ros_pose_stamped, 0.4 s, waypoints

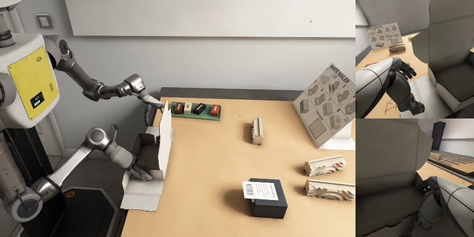R 493 -46 17, 40 34 -85, 73 -68 7, 104, tips 8 -20 128, 27 117 132, 5 129 128, -7 120 128. L 522 200 74, 5 -42 -90, -100 3 -7, 78, tips 11 -4 134, 25 -98 135, 6 -99 135, -11 -99 131. Base. Camera 737 -812 805, -9 82 -56, 100 9 -2
right_pose: {position: {x: 0.4934, y: -0.0465, z: 0.0172}, orientation: {x: -0.879, y: -0.394, z: -0.259, w: 0.075}}
right_gripper: {position: 0.1037}
right_thumb: {thumb_x: 0.0076, thumb_y: -0.0199, thumb_z: 0.1280}
right_index: {index_x: 0.0271, index_y: 0.1170, index_z: 0.1319}
right_middle: {middle_x: 0.0050, middle_y: 0.1287, middle_z: 0.1283}
right_ring: {ring_x: -0.0074, ring_y: 0.1201, ring_z: 0.1282}
left_pose: {position: {x: 0.5221, y: 0.2002, z: 0.0741}, orientation: {x: 0.674, y: -0.705, z: 0.176, w: 0.130}}
left_gripper: {position: 0.0783}
left_thumb: {thumb_x: 0.0109, thumb_y: -0.0036, thumb_z: 0.1338}
left_index: {index_x: 0.0248, index_y: -0.0977, index_z: 0.1352}
left_middle: {middle_x: 0.0065, middle_y: -0.0985, middle_z: 0.1355}
left_ring: {ring_x: -0.0109, ring_y: -0.0990, ring_z: 0.1314}
base: {forward: 0.0000, left: 0.0000, turn_left: 0.000}

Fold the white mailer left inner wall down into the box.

right_pose: {position: {x: 0.4936, y: -0.0444, z: 0.0088}, orientation: {x: -0.879, y: -0.392, z: -0.253, w: 0.098}}
right_thumb: {thumb_x: 0.0078, thumb_y: -0.0199, thumb_z: 0.1280}
right_index: {index_x: 0.0250, index_y: 0.1183, index_z: 0.1313}
right_middle: {middle_x: 0.0062, middle_y: 0.1195, middle_z: 0.1314}
right_ring: {ring_x: -0.0111, ring_y: 0.1144, ring_z: 0.1306}
left_pose: {position: {x: 0.4997, y: 0.2316, z: 0.0826}, orientation: {x: 0.506, y: -0.831, z: 0.225, w: 0.043}}
left_gripper: {position: 0.0468}
left_thumb: {thumb_x: 0.0139, thumb_y: -0.0205, thumb_z: 0.1338}
left_index: {index_x: 0.0248, index_y: -0.0799, index_z: 0.1352}
left_middle: {middle_x: 0.0065, middle_y: -0.0814, middle_z: 0.1355}
left_ring: {ring_x: -0.0109, ring_y: -0.0821, ring_z: 0.1314}
base: {forward: 0.0001, left: 0.0000, turn_left: 0.000}
